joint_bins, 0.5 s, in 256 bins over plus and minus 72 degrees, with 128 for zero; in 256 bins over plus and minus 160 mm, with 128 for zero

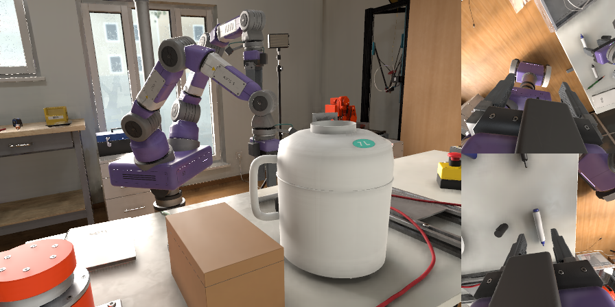R joints 1 38 -13 87 -15 53 134, 514 -280 856, 0 0 -100, -70 72 0, 52. L joints -36 33 3 67 -17 92 40, 428 -40 1117, 0 0 -100, 0 -100 0, 94. Torso joints 137. Camera 711 -1111 1134, -33 92 -22, 94 33 -5

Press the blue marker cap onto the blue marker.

130 136 127 132 128 117 127 141 128 128 128 128 128 128 128 255 128
